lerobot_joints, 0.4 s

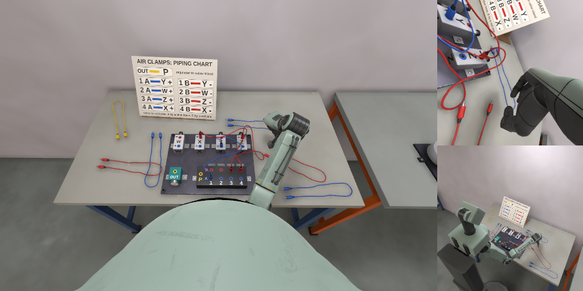R joints 30 22 94 20 -79 -60, 659 -260 88, 16 -33 -93, 90 44 0, 13, tips 22 34 128, 23 80 130, 8 52 90, -13 49 80. Torso joints 702. Base. Head 0 56. Camera 101 0 810, 56 0 -83, 0 -100 0
{"j1.pos": 30.0, "j2.pos": 21.7, "j3.pos": 94.4, "j4.pos": 19.8, "j5.pos": -79.1, "j6.pos": -60.4, "grip.pos": 12, "thumb_x.pos": 22.3, "thumb_y.pos": 33.6, "thumb_z.pos": 128.4, "index_x.pos": 23.1, "index_y.pos": 79.8, "index_z.pos": 130.0, "middle_x.pos": 7.8, "middle_y.pos": 52.4, "middle_z.pos": 89.7, "ring_x.pos": -13.3, "ring_y.pos": 48.6, "ring_z.pos": 79.5, "t1.pos": 702.3, "forward.pos": 0.0, "left.pos": 0.0, "turn_left.pos": 0.0, "pan.pos": 0.1, "tilt.pos": 56.0}

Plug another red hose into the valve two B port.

{"j1.pos": 34.4, "j2.pos": 25.3, "j3.pos": 87.1, "j4.pos": 34.5, "j5.pos": -84.9, "j6.pos": -87.5, "grip.pos": 12, "thumb_x.pos": 22.0, "thumb_y.pos": 32.8, "thumb_z.pos": 128.4, "index_x.pos": 22.8, "index_y.pos": 79.6, "index_z.pos": 130.0, "middle_x.pos": 8.2, "middle_y.pos": 52.3, "middle_z.pos": 89.4, "ring_x.pos": -13.3, "ring_y.pos": 48.6, "ring_z.pos": 78.9, "t1.pos": 702.3, "forward.pos": -0.1, "left.pos": 0.0, "turn_left.pos": 0.0, "pan.pos": 0.1, "tilt.pos": 56.0}
